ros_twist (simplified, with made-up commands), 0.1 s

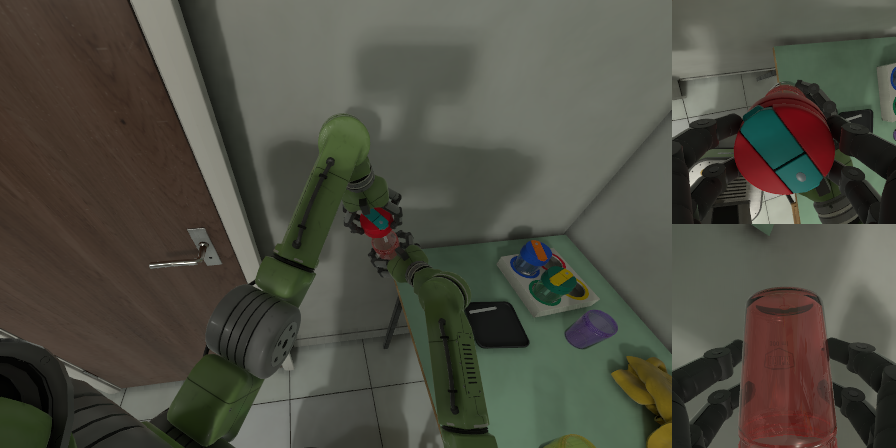R 615 -58 197, 79 37 -48, -57 73 -37, 56, tips 19 -34 146, 18 37 146, -18 35 146, -18 -33 146. L 582 -13 332, 23 -29 -93, 8 -95 31, 62, tips 19 38 146, 18 -39 146, -18 -36 146, -18 37 146. Base. Camera 114 11 811, 68 10 -73, 14 -99 0

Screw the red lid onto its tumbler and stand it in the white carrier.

right_twist: {linear: {x: 0.002, y: 0.030, z: 0.072}, angular: {x: 0.00, y: 0.00, z: 0.00}}
right_gripper: {position: 0.041}
right_thumb: {thumb_x: 0.000, thumb_y: 0.000, thumb_z: 0.000}
right_index: {index_x: 0.000, index_y: 0.000, index_z: 0.000}
right_middle: {middle_x: 0.000, middle_y: 0.000, middle_z: 0.000}
right_ring: {ring_x: 0.000, ring_y: 0.000, ring_z: 0.000}
left_twist: {linear: {x: 0.012, y: -0.046, z: -0.101}, angular: {x: 0.21, y: -0.23, z: 0.13}}
left_gripper: {position: 0.047}
left_thumb: {thumb_x: 0.000, thumb_y: 0.000, thumb_z: 0.000}
left_index: {index_x: 0.000, index_y: 0.000, index_z: 0.000}
left_middle: {middle_x: 0.000, middle_y: 0.000, middle_z: 0.000}
left_ring: {ring_x: 0.000, ring_y: 0.000, ring_z: 0.000}
cmd_vel: {linear: {x: 0.000, y: 0.000}, angular: {z: 0.00}}
